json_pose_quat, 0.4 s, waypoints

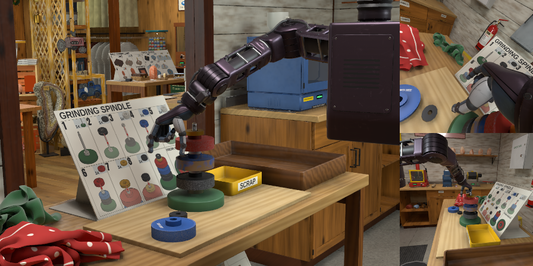R 542 -2 1039, -1 20 -98, 94 33 6, 44, tips 13 1 105, 13 78 105, 5 37 62, -8 33 55, -18 33 50. Base. Camera -282 1151 1325, 53 -83 -17, -85 -53 -2
{"arm": {"position": [0.542, -0.002, 1.039], "rotation": [0.060, -0.572, -0.814, -0.079], "gripper": 0.044, "thumb": [0.013, 0.001, 0.105], "index": [0.013, 0.078, 0.105], "middle": [0.005, 0.037, 0.062], "ring": [-0.008, 0.033, 0.055], "little": [-0.018, 0.033, 0.050]}, "base": [0.000, 0.000, 0.000]}

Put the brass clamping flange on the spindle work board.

{"arm": {"position": [0.556, -0.043, 1.097], "rotation": [0.105, -0.668, -0.724, -0.137], "index": [0.013, 0.079, 0.105]}}
